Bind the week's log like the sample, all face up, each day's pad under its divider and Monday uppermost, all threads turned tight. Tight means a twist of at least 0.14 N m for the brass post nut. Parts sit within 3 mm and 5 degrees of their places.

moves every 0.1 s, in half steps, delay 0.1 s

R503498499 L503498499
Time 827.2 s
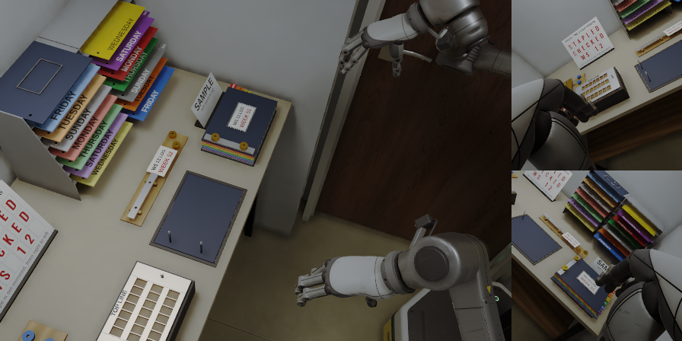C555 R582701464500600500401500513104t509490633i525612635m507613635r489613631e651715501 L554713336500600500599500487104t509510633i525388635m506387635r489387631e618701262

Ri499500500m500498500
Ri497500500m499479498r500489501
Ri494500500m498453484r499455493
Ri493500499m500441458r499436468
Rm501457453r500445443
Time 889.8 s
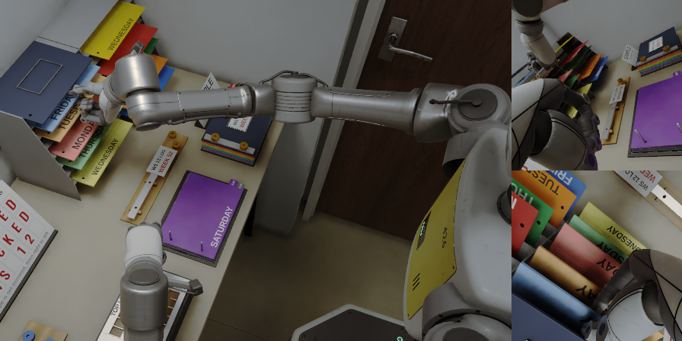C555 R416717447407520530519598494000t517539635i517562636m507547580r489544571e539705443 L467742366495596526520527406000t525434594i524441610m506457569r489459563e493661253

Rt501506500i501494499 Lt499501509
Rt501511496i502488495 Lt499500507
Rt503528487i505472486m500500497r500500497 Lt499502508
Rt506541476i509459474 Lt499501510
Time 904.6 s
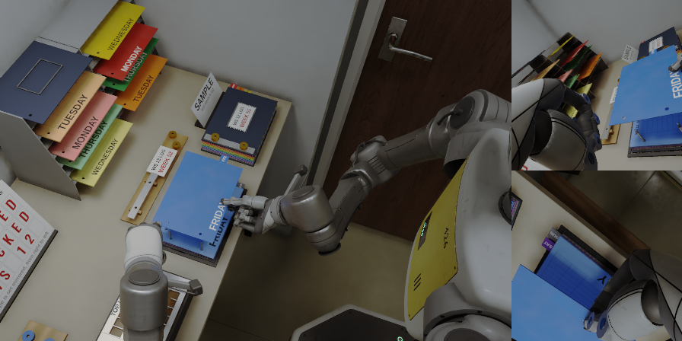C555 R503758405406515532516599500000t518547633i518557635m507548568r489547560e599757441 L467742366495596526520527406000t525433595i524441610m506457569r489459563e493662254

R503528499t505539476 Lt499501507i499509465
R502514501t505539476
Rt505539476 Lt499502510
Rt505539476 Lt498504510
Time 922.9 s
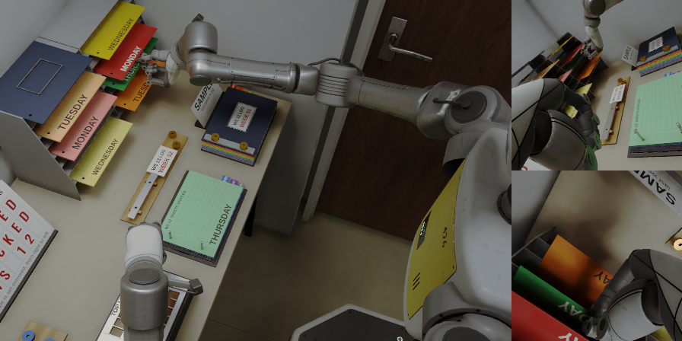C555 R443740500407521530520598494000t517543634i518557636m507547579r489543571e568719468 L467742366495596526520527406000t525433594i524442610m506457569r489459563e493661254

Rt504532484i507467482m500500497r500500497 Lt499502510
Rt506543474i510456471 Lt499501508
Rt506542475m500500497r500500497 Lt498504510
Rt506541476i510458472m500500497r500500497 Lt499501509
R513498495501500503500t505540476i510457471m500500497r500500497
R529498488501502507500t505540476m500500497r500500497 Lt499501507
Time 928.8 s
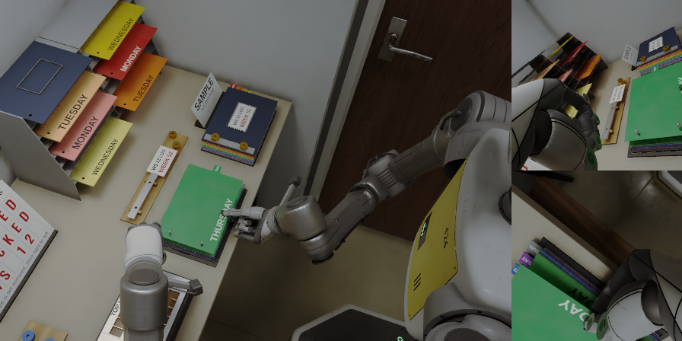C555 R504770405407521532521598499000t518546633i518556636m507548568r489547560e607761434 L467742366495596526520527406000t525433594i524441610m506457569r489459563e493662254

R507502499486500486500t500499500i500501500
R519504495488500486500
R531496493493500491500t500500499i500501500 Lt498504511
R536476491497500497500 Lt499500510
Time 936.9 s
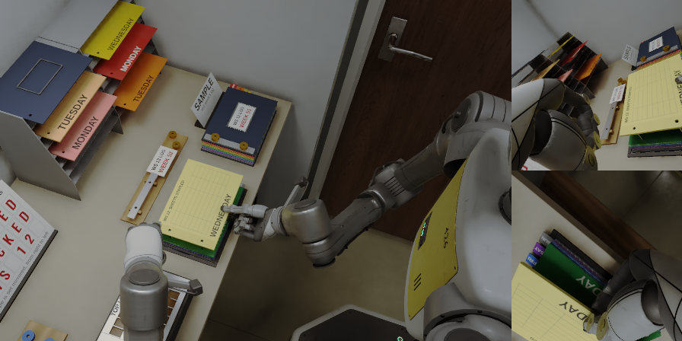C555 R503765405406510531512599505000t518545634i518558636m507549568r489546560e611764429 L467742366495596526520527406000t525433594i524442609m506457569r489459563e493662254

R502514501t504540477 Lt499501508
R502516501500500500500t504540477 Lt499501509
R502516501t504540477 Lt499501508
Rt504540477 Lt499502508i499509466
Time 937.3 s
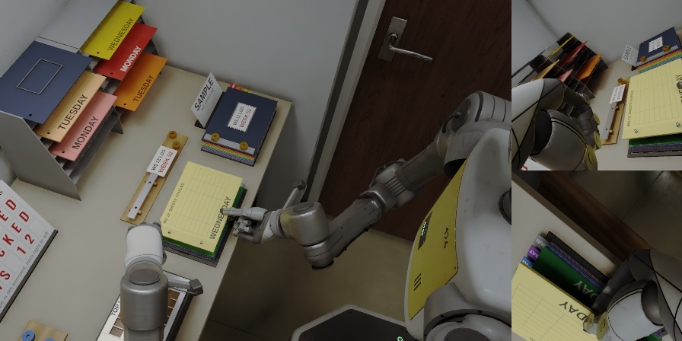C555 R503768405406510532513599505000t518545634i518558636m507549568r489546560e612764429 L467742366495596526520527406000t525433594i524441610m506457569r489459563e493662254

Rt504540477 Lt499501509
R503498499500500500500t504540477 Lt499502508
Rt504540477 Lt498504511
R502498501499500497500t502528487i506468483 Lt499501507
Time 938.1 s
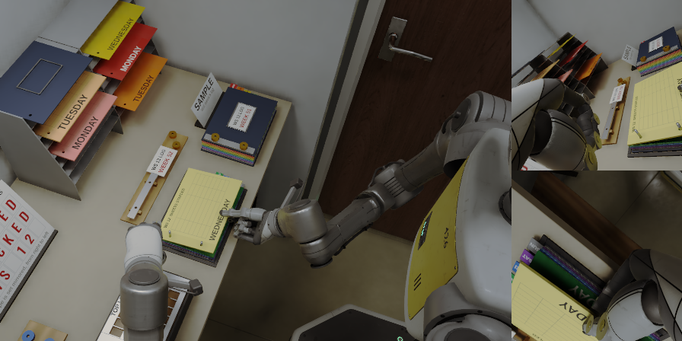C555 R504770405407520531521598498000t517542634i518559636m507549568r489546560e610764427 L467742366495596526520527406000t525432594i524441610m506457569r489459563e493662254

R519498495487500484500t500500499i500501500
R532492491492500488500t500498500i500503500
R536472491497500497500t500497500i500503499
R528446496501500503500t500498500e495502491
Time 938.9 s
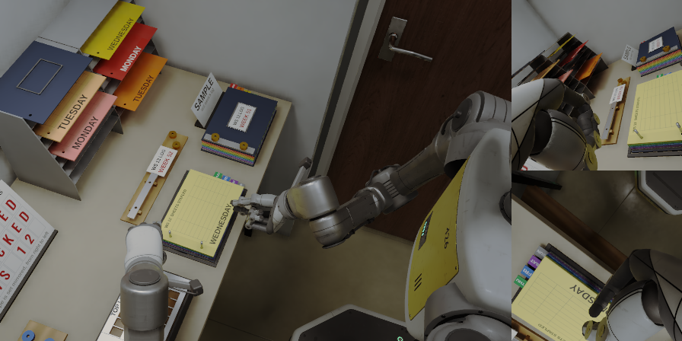C555 R509755405408527529526596492000t517540634i517564635m507548569r489545562e606764426 L467742366495596526520527406000t525432595i524441610m506457569r489459563e493662254

R438444598503500503500m500500503r500499505e446470553 Lt499503510
R435448601503500503500m500500502r500498504e448468552 Lt499502506
R435448601m500500502r500499503e450464553 Lt499502507
R435448599500500504500m500500502e452458554 Lt499503508
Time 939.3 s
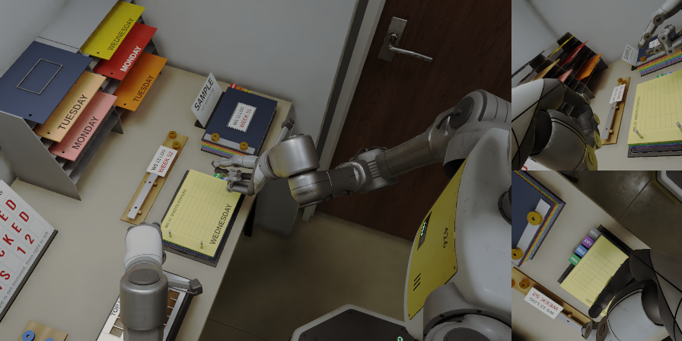C555 R494742427408524530523597493000t517539634i518562635m507547575r489544570e592756439 L467742366495596526520527406000t525432594i524441610m506457569r489459563e493662254

R435448599m500500502e454456553 Lt498505511
R437450600m500500502e455452551
R437450600501502503500m500500502e454450548 Lt499501510
R435450599m500500502e455448546 Lt499502510
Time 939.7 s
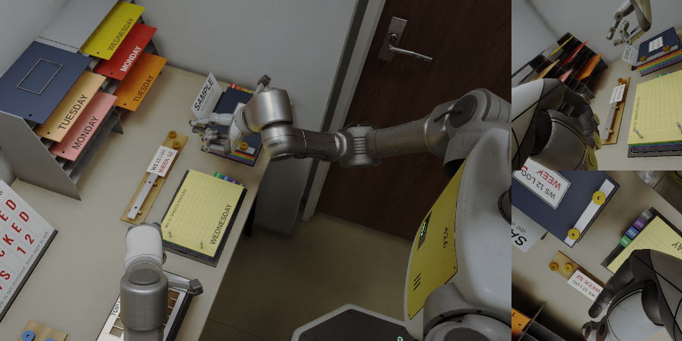C555 R482732445407523529522597493000t517539634i518563635m507547577r489543571e585749447 L467742366495596526520527406000t525433594i524442609m506457569r489459563e493661254

R435450599501500503500m500500502e456444544 Lt499501508
R437452600501500503500e457442541 Lt499502510
R441460597501500503500e462446534 Lt499501507
R443470591e464448529 Lt499502510
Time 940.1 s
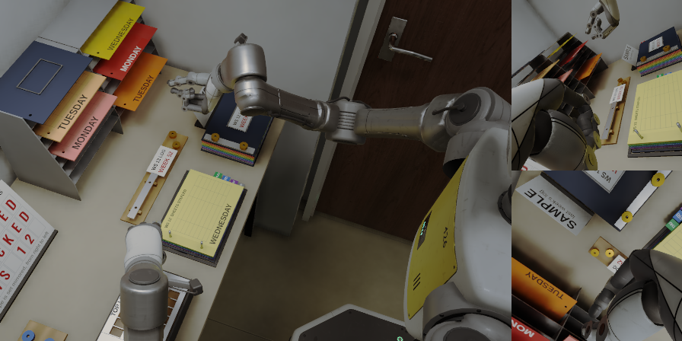C555 R468722466407522530521598493000t517539634i518563635m507547580r489543571e576737457 L467742366495596526520527406000t525432594i524442609m506457569r489459563e493661254

R446480588e467452523 Lt499501507
R450488583 Lt499502508
R452496580 Lt499501509
R457500573e477450523 Lt499502508
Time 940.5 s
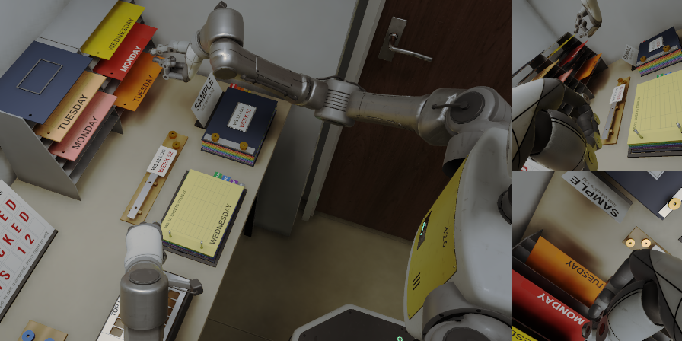C555 R456717485407521530520598493000t517539634i518563635m507547580r489543571e569726463 L467742366495596526520527406000t525433594i524441610m506457569r489459563e493661254

R466500562e485450526 Lt498504511
R478500543e489464517 Lt499501507
R491500522 Lt499500509
R500502506502500501500
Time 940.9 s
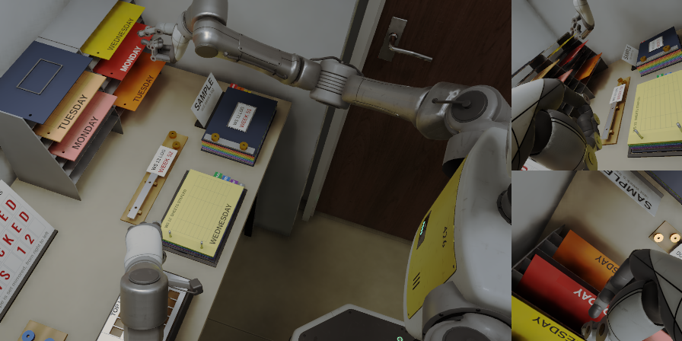C555 R448717499407521530520598493000t517539634i518563635m507547580r489543571e565717468 L467742366495596526520527406000t525433594i524441610m506457569r489459563e493661254

R503498499
Lt499501509
hold
hold
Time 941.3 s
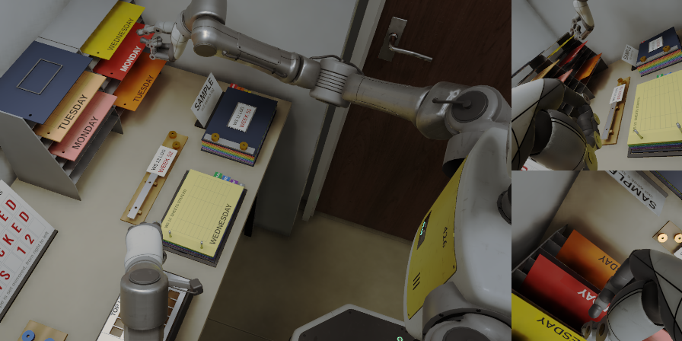C555 R448717499407520530520598494000t517539634i518563635m507547580r489543571e566717468 L467742366495596526520527406000t525432595i524441610m506457569r489459563e493661254

R502500496
hold
hold
hold
R487498505
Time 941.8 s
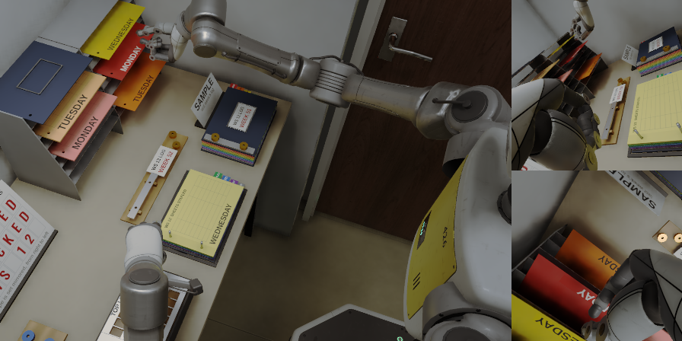C555 R448718499407520530520598494000t517539634i518563635m507547580r489543571e566717468 L467742366495596526520527406000t525432595i524441610m506457569r489459563e493661254

R473498513
R469496513500498500500
R472498510
R475498509
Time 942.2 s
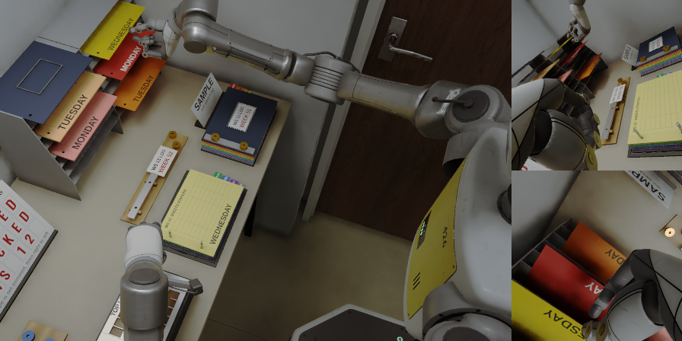C555 R442718501407521529520598494000t517539634i518563635m507547580r489543571e562714467 L467742366495596526520527406000t525432595i524441610m506457569r489459563e493661254

R480496507 Lt499503510
R483496504 Lt499501506
R486496503 Lt499502507
R493498501 Lt499503508
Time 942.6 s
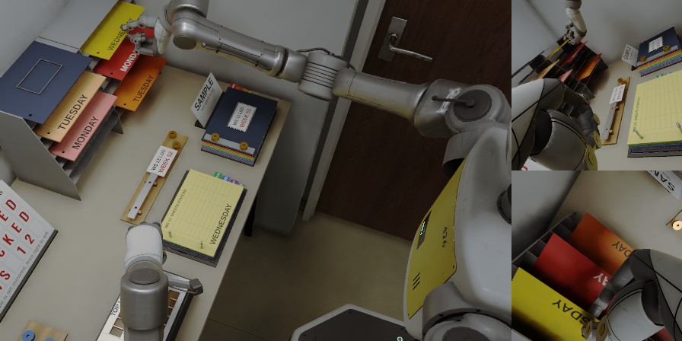C555 R437718503407521529520598494000t517539634i518563635m507547580r489543571e557710465 L467742366495596526520527406000t525432594i524441610m506457569r489459563e493661254

Lt498505511
Lt499501507
Lt499501509
Lt499502510
Lt499501510
Lt499501507
Lt499502509
R503496499 Lt499501507
Lt499502508
Lt499501509
Lt499502508
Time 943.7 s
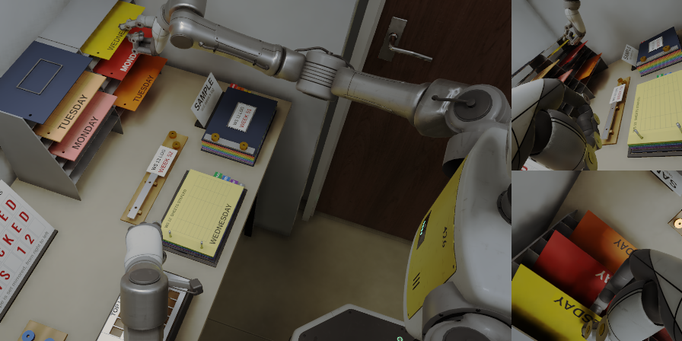C555 R436717503407521529520598494000t517539634i518563635m507547580r489543571e556709465 L467742366495596526520527406000t525433594i524441610m506457569r489459563e493661254

Rt501504500i500497500 Lt498504511
Rt501505500i500496500 Lt499501507
Rt501505500i500496500
R503498499t501505500i501495500
Rt500501500
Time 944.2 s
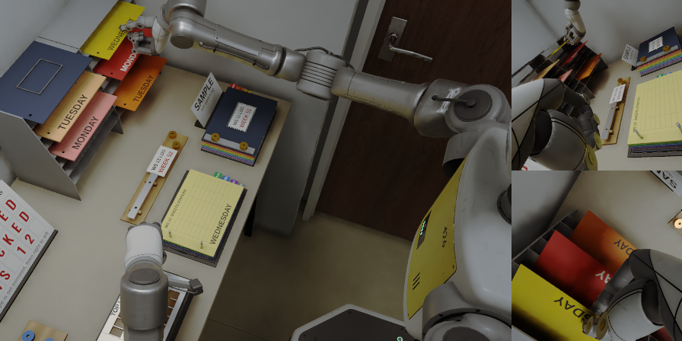C555 R436717503407521529520598494000t517543635i517559636m507547580r489543571e556709465 L467742366495596526520527406000t525433594i524442610m506457569r489459563e493661254

Rt502516493i503484493m500500498r500500499 Lt499501508
Rt504532483i506469482m500500496r500500497 Lt498504511
Rt506543473i509461472 Lt499500510
Rt506541475i509461474m500500497r500500497
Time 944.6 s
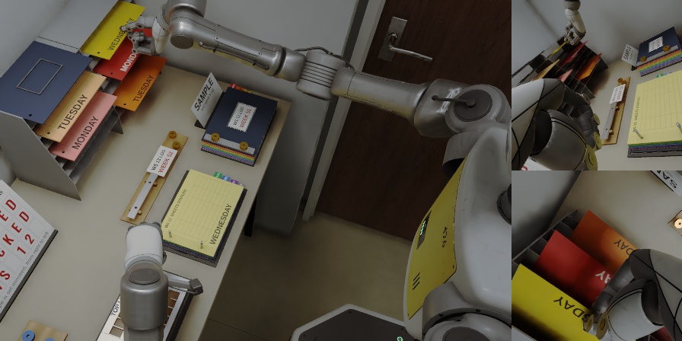C555 R436718503407521529520598494000t518546634i518557635m507547577r489544569e556709465 L467742366495596526520527406000t525433594i524442610m506457569r489459563e493661254

R512498496499500502500t506540476m500500497r500500497 Lt499500507
R527496492502500505500t505539476i509461474m500500497r500500497e527514518
R550496484503500508500t505539476m500500497r500500497e554528531
R575494477501500509500t505539476m500500497r500501497
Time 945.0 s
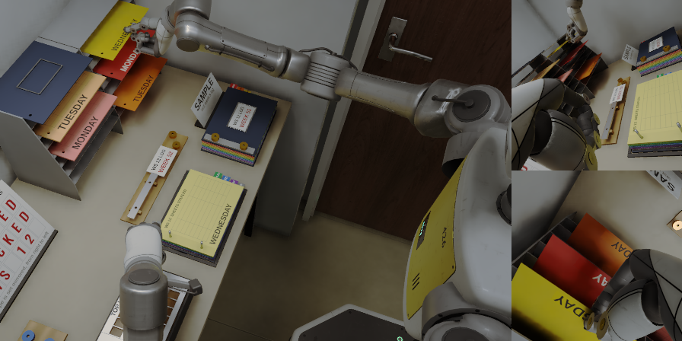C555 R441717502406517530517598495000t518547633i518557635m507547573r489544565e563712469 L467742366495596526520527406000t525432594i524441610m506457569r489459563e493661253

R594492472501500507500t505539476m500500497r500501497
R604490469t505539476m500500497r500501497
R605490466t505539476m500500497r500501498e579540519
R604494463t505539476i509460473m500501497r500501498e577540512
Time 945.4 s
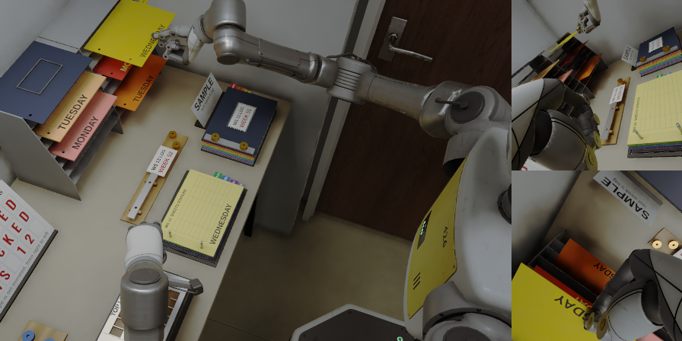C555 R462715495406514530514599496000t518547633i518557635m507547570r489545562e581722474 L467742366495596526520527406000t525432594i524442610m506457569r489459563e493661253

R596500457t505539476r500501499e570536507
R581510445t505539476r500501499e559536498 Lt499501508
R564520429t505539476e543540485
R549530414t505539476e526544474
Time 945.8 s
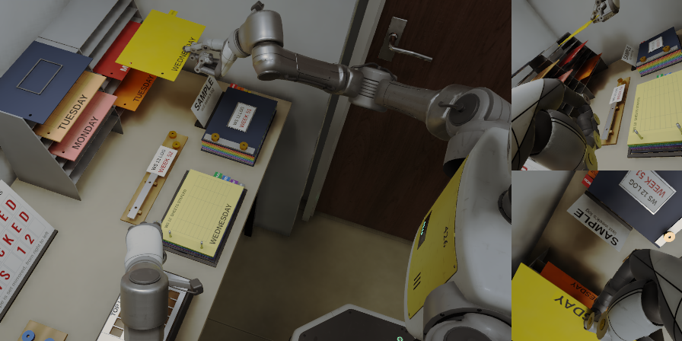C555 R478717486406514530514599496000t518547633i518557635m507548568r489546560e592727475 L467742366495596526520527406000t525432594i524442610m506457569r489459563e493661254

R538538403502500501500t505539476e515546465
R531542398t505539476e508546460 Lt499501510
R531542398503500499500t505539477e505544457 Lt499503510
R531540398t505539477e502544453 Lt499501507
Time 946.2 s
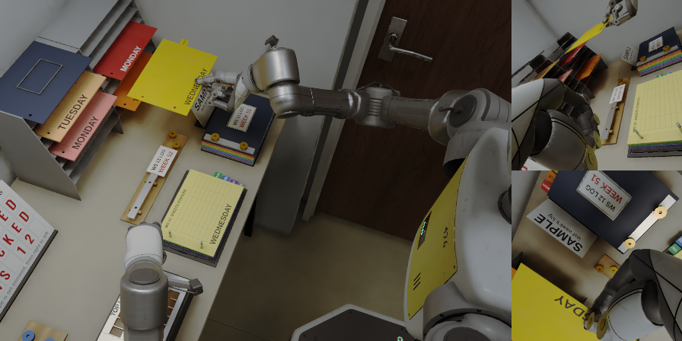C555 R485725466406514530513599497000t518547633i518557635m507548568r489546560e597737469 L467742366495596526520527406000t525432594i524441610m506457569r489459563e493662254

R533540399t505539477e503544451 Lt499503508
R533542399t505539476e502542449 Lt499501507
R533542399503500499500t505539477e501540446 Lt499502508
R530540400t505539477e500538444 Lt499501508
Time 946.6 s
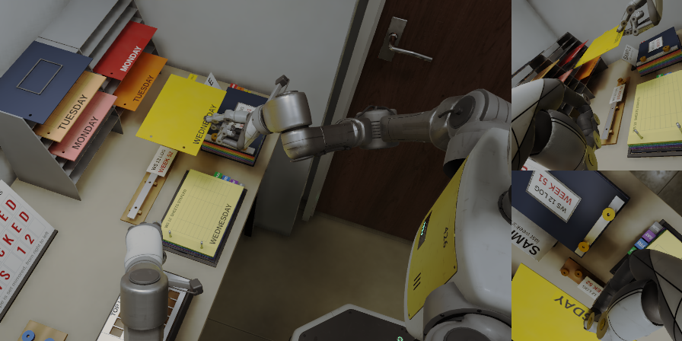C555 R492734445406514531514599498000t518547633i518557635m507548568r489546560e598746459 L467742366495596526520527406000t525432594i524442609m506457569r489459563e493662254

R530542400t505539477e504544428 Lt499502508
R530542400502500501500t505539477e506546422 Lt499501508
R533542399t505539477e507538430 Lt499502508
R532540401t505539477e507530436 Lt498504511
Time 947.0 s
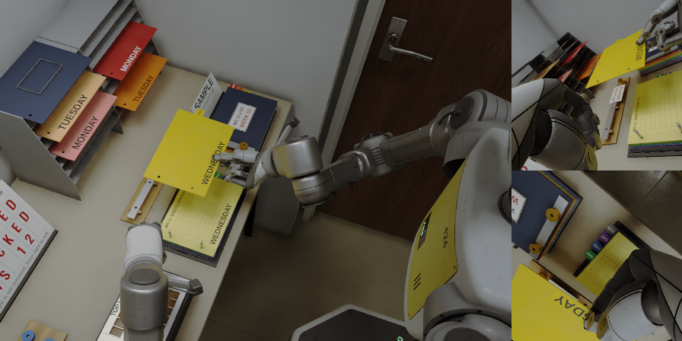C555 R499744421406514531514599500000t518547633i518557635m507548568r489546560e600757441 L467742366495596526520527406000t525433594i524441610m506457569r489459563e493662254

R530542413501500498500t505539477 Lt499500507
R524546432t505539477 Lt499500508
R516548457t505539477
R508548480t505539477
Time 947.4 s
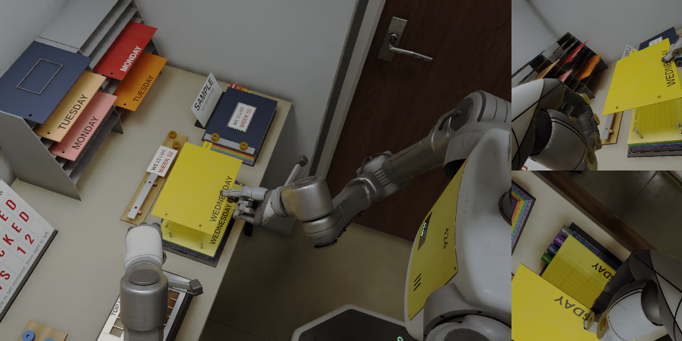C555 R503753406406514531515599500000t518547633i518557635m507548568r489546560e602761433 L467742366495596526520527406000t525433594i524441610m506457569r489459563e493662254

R505542493t505539477
R504538500t505539477
R504526502t505538477 Lt499501507
R502510501t505538477
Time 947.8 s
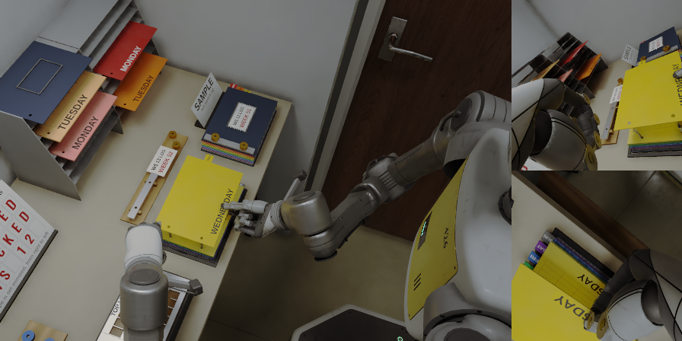C555 R504762405406514531515599500000t518547633i518557635m507548568r489546560e607762432 L467742366495596526520527406000t525433594i524441610m506457569r489459563e493662254

Rt505538477
Rt505539477
Rt505538477 Lt499501508
Rt505538477
Rt505538477 Lt499502509
Rt505538477
R501500503t505538477 Lt498504511
Rt505538477 Lt499500510
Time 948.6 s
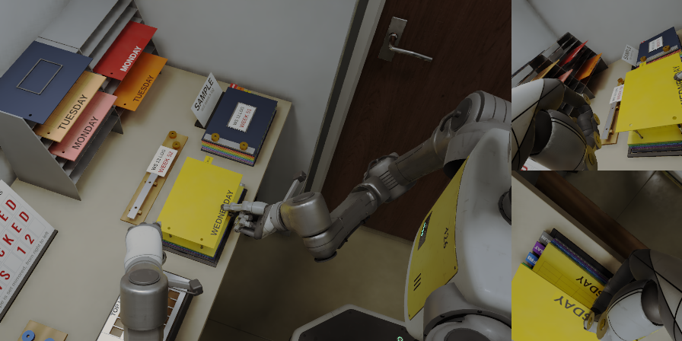C555 R503762405406514531515599500000t518547633i518557635m507548568r489546560e607762433 L467742366495596526520527406000t525433594i524442610m506457569r489459563e493662254

R504498502t505538477 Lt499501510
Rt505538477 Lt499502510
Rt505538477 Lt498504509
R503504499504502495500t505538477 Lt499502507
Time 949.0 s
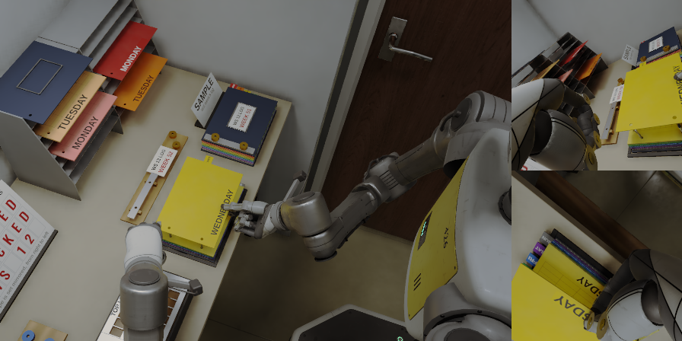C555 R504762405406514531515599500000t518547633i518557635m507548568r489546560e607762433 L467742366495596526520527406000t525432594i524441610m506457569r489459563e493662254

R503510499506504492500t505538477
R503512499505502493500t505538477 Lt499501509
R502512501t505538477 Lt499501510
R504512502t505538477 Lt499503509
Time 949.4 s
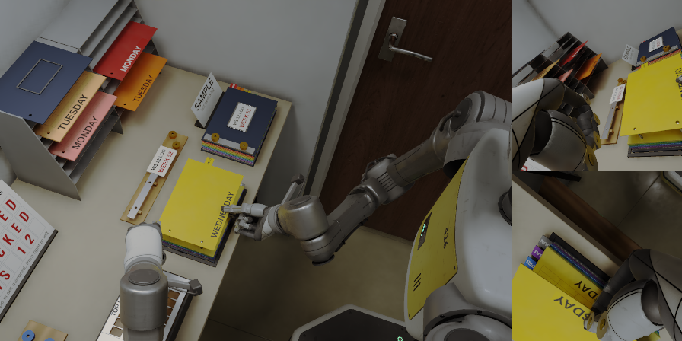C555 R504765405407517533519598503000t518547633i518557635m507548568r489546560e606762431 L467742366495596526520527406000t525432594i524442609m506457569r489459563e493662254

R504514502t505538477 Lt499501509
R502516501t505538477e509502495 Lt499504509
R502516501t505538477 Lt499501509
R502510501t505538477i509460472 Lt499503509
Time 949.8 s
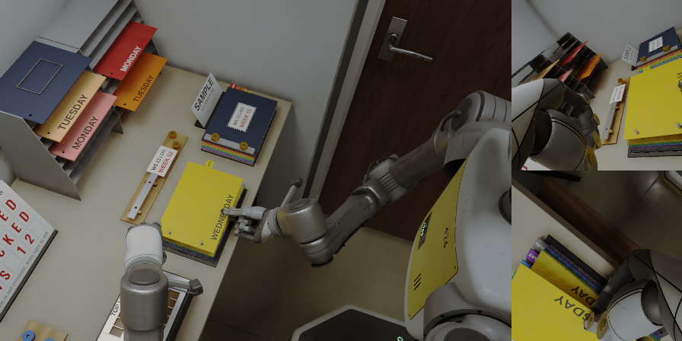C555 R504768405407517533519598503000t518547633i518557635m507548568r489546560e607762431 L467742366495596526520527406000t525432594i524442609m506457569r489459563e493662254

R502504501t505538477 Lt499501509
Rt505538477 Lt499503509
Rt505538477 Lt499501509
R504498502498500499500t503530484i506468481 Lt499503509
